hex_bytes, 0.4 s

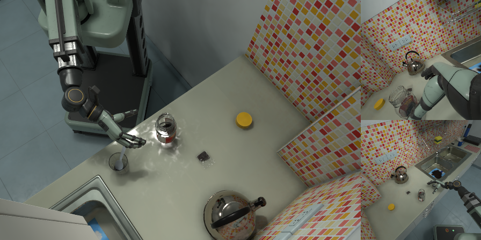R -114 976 354, 83 51 22, 26 0 -97, 96, tips 15 -12 123, 21 106 124, 4 106 126, -13 107 122. Camera 2004, 3 93 36, 100 -3 0

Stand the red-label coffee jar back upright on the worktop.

A369796EE800800800000800800800800800800800800800800800800
